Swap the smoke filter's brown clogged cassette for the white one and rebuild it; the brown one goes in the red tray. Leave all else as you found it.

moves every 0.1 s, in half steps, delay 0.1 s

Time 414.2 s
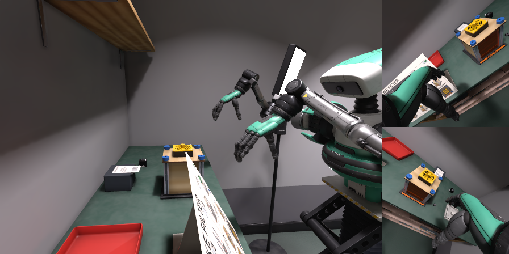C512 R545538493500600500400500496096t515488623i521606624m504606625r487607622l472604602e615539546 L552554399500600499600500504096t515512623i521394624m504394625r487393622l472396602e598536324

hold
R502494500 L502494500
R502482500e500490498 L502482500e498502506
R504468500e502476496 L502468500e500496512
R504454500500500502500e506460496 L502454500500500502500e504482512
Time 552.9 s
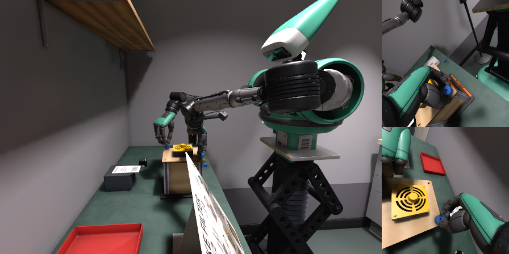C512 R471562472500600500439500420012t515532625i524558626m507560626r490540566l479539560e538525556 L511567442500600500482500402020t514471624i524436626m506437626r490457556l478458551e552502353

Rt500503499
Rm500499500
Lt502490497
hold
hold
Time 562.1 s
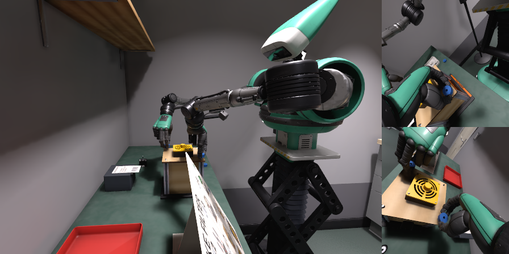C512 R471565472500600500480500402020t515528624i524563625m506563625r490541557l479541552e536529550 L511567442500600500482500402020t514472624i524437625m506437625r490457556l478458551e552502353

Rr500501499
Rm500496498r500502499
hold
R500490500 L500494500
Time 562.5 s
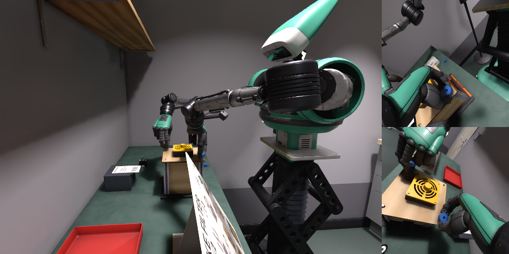C512 R471565472500600500480500402020t514528624i524564625m506563625r490542556l478541551e536529550 L511567442500600500482500402020t514472624i524437625m506437625r490457556l478458551e552502353

R500474500 L500484500
R504450502500502500500 L500478500
R513424509500506500500 L502480500
R536426523500506500500 L504480496500496500500
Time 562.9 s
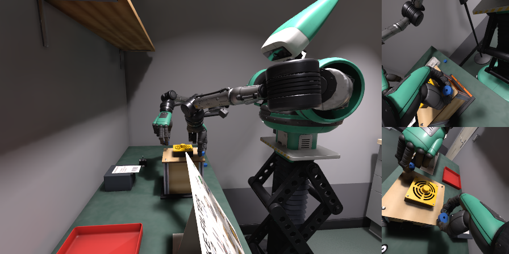C512 R472558473500600500479500402020t514528624i524564625m506563625r490543556l478541551e536526552 L511564442500600500482500402020t514472624i524437625m506437625r490457556l478458551e552501353

R566458546500506500500t502511497i499494498m500495498 L509474487500492500500
R589488560500508500500t502512497m500494498 L521476468500488500500e535484469
R599496567500508500500t502514496i499493498 L533486447500486500500e558490451
R601502565500506498500t501515496m500493498 L540498431500484500500e573500442
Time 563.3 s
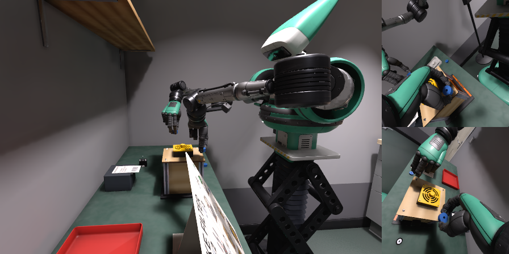C512 R486550482499600500474499403020t514528624i523564625m506563625r490543556l478541551e548523567 L514560437500600500488500401020t514472624i525437625m506437625r490457556l478458551e559498346

R599510563500506498500 L543506423500482500500t503488497i498508497e583508445
R593526560500508498500 L538520429500480498500t503486496m500504499e582512453
R588548556500508498500 L533542441500478498500t503484496i498509497m500505499
R572572548500508496500 L524562458498478498500
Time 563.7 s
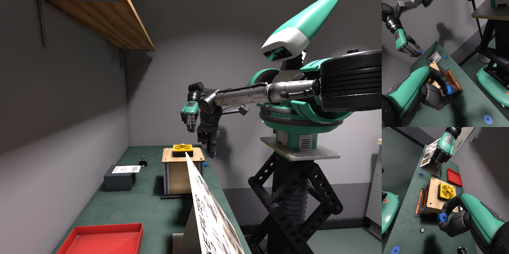C512 R508556497499600500468499405020t514529624i524564625m507563625r490543556l478541551e570515582 L523564421499600501504501400020t515471624i524436625m506437625r490457556l478458551e576501336

R553592537500508496500 L512576477498480500500t502487497i498509498m500504499
R532604523500508498500 L503582490498482500500t502489497i499508497
R517612511500508500500 L498584498500482500500
R508614503500506500500 L498584500500482500500t502487496i499509497m500504498
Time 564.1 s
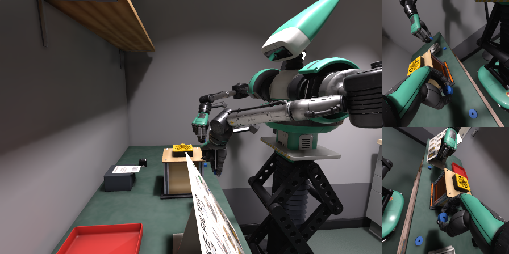C512 R515574502500600500463500407020t514529624i524564625m507563625r490543556l478541551e578511585 L525578418500600500517500401020t515471624i524436625m506437626r490457556l478458551e579506335

R504614500500506500500 L500586500500482500500t502485496m500505498e483516507
R502608500502506500500 L502584500500482500500i498509498e481518508
R502600500502506500500 L500582500500484502500i498510497e479522510
R500580500 L502574500500488502500e479520510
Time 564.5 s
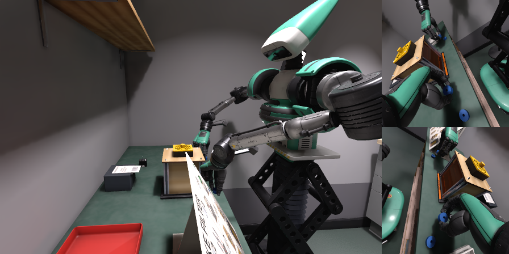C512 R516597502501600501459501409020t514529624i524564625m507563625r490543556l478541551e575521583 L525596418501600500530500404020t515471624i524436625m506437625r490457556l478458551e575510337

R500552500 L500558500500492502500
R500526500500500502500 L498540498
L500526498t502487497i498508498m500504499
L500514500t501490498i499507498m500503499
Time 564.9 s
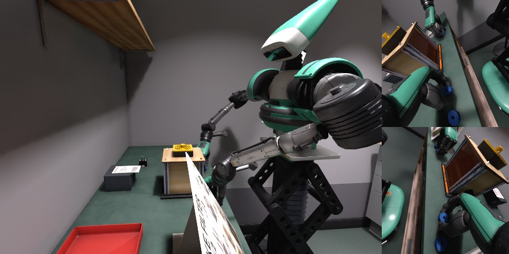C512 R516607502500600500458500409020t514529624i524564625m507563625r490543556l478541551e575524582 L525608418500600500534500406020t515471624i524436625m506437625r490457556l478458551e572513339

hold
R500500500 Lt502487497i499508498
Lt502485496m500504499
Rt502514497i499492498m499493497 Lt502484495i498509497m500504498
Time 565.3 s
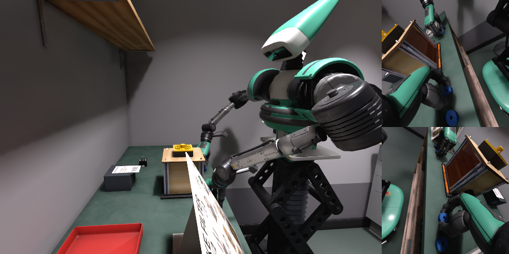C512 R516607502500600500458500409020t514529624i524564625m507563625r490543556l478541551e575524582 L524608418500600500534500406020t515472624i524437625m506438625r490457556l478458551e572514339

Rt501507499i499496499m500496499
Rt500500499i500501500m501500500
Rt500499500m500501500
Rt500499500i500502500m500502500
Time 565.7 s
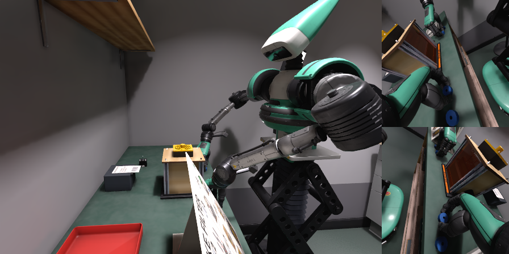C512 R516607502500600500458500409023t514527624i524565625m507564625r490543556l478541551e575524582 L524609418500600500534500406019t515472624i524437625m506438625r490457556l478458551e572514339

Rt500499500i500502500m500502500
Rt500498500i500503500m500503500
Rt500495500i500506500m500507500r500499504l500500502
Rt501496500l500499503
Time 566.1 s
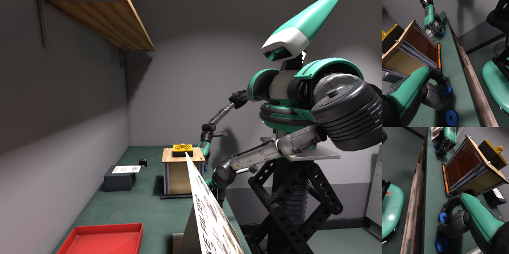C512 R516607502500600501458501409029t514524624i524568625m507568625r490543557l478541551e575524582 L524609418500600500534500406019t515472624i524437625m506438625r490457556l478458551e572514339

Rt501497500i500504500r500498507l501498506
Rl500499504
R500492500r500501503l500500503
R498476500r500500502l500500502
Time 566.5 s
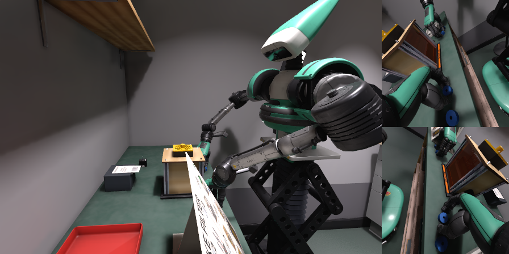C512 R516607502500600500458500409036t515522624i524572625m507572625r490541563l478540557e575524582 L524609418500600500534500406019t515472624i524437625m506438625r490457556l478458551e572514339

R498452500500506500500r500500502
R498426500500516500500
R498406500500524500500r500499501l501500501
R498394502500530500500r500499501
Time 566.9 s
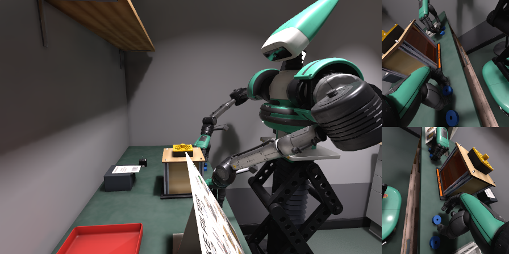C512 R516592502500600500449500414036t515521624i524572625m507572625r490541565l478540558e578517584 L524609418500600500534500406019t515472624i524437625m506438625r490457556l478458551e572514339

R498388500500532500500l500500501
R496388496500534500500
R491394489502536500500
R486402479502538500500
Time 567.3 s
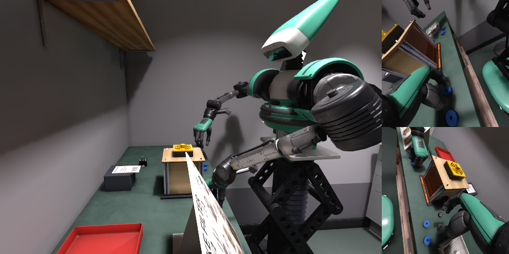C512 R515569501500600500430500429036t515521624i524572625m507572625r490540566l478540559e581507586 L524609418500600500534500406020t515472624i524437625m506438625r490457556l478458551e572514339

R477414462500538500500
R468428447500538500500e418558471
R458448432500538500500e386574446
R451464418500538500500e368574421
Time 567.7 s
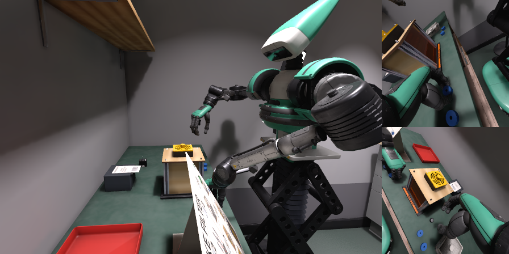C512 R509554491500600500413500450036t515521624i524572625m507572625r490540566l478540559e566518580 L525609418500600500534500406020t514472624i524437625m506438625r490457556l478458551e572513339

R448480407500538500500
R446492401502536500500
R444500399502534500500
R444502401502532502500
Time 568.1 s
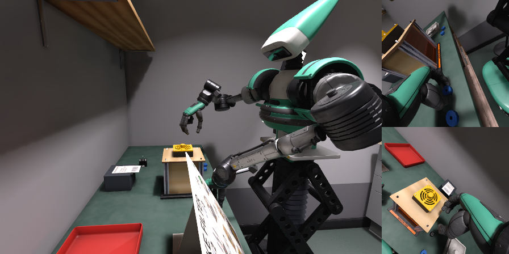C512 R498551472501600500403501475036t515521624i524572625m507572625r490540566l478540559e541529557 L524609418500600500534500406019t514472624i524437625m506438625r490457556l478458551e572513339

R451502414502528502500
R464502431500522502500
R478504456500512502500
hold
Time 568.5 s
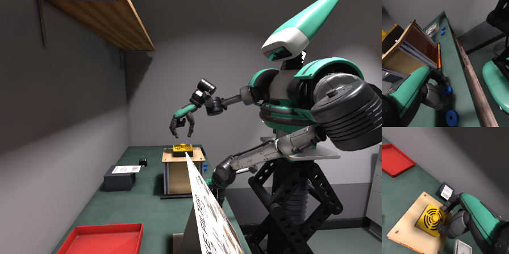C512 R490551457501600500400501491036t515521624i524572625m507572625r490540566l478540559e531531539 L524609418500600500534500406019t515471624i524437625m506437625r490457556l478458551e572513339

R498502498500502500500
hold
hold
hold
R500524500500498502500e505504510
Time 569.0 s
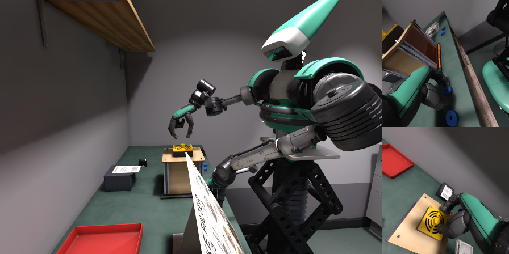C512 R490551457501600500400501492036t515521624i524572625m507572625r490540566l478540559e531531538 L524609418500600500534500406019t514471624i524437625m506437625r490457556l478458551e572513339

R502546502500496502500
R502550502
R502536500
R500520500
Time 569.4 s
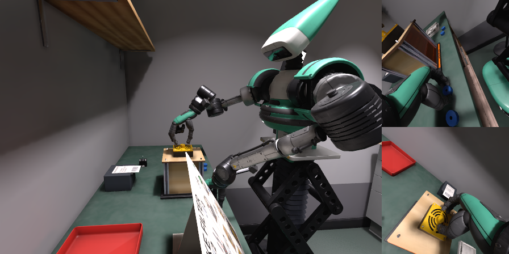C512 R490559457500600500400500490036t515521624i524572625m507572625r490540566l478540559e533534541 L524609418500600500534500406019t514471624i524437625m506437625r490457556l478458551e572514339

hold
hold
hold
Rt500506500i500495500m500494500
Rt500511500i500489500m500488500
